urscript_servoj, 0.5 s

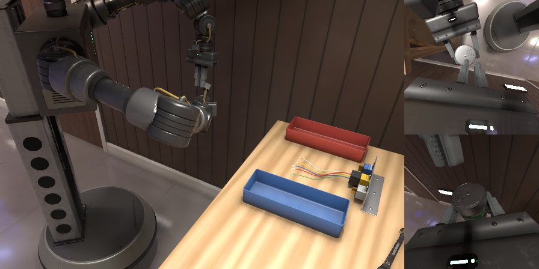R joints 84 49 -117 115 6 4 -109, 510 -88 864, 27 90 -34, 96 -28 0, 59. L joints 113 -7 -106 76 -67 35 -138, 501 -77 952, -14 -16 -98, -70 72 -2, 13. Torso joints 634. Camera 259 -1140 1448, 19 81 -55, 97 -23 0
servoj([1.4601, 0.8520, -2.0424, 2.0080, 0.0998, 0.0650, -1.9052]) # right
rq_move(119) # right
servoj([1.9700, -0.1200, -1.8503, 1.3303, -1.1686, 0.6165, -2.4029]) # left
rq_move(225) # left
set_torso([0.634])

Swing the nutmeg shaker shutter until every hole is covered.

servoj([1.4840, 0.7887, -2.0572, 1.9689, 0.0977, 0.0977, -1.8857]) # right
rq_move(128) # right
servoj([1.9754, -0.1839, -1.8833, 1.2927, -1.1751, 0.6259, -2.4353]) # left
set_torso([0.633])
